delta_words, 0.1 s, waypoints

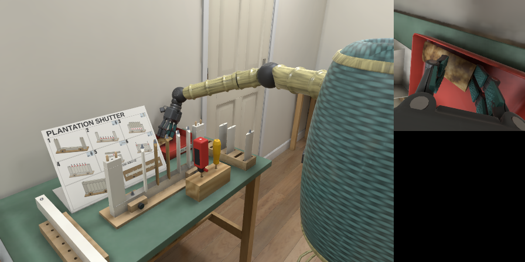R -166 582 1323, -33 87 -37, 57 50 65, 55. Base. Camera 623, 0 39 92, 100 0 0

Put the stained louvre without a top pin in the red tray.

R right 8 up 9 away 9 tipnear 1 close 1 B500500500
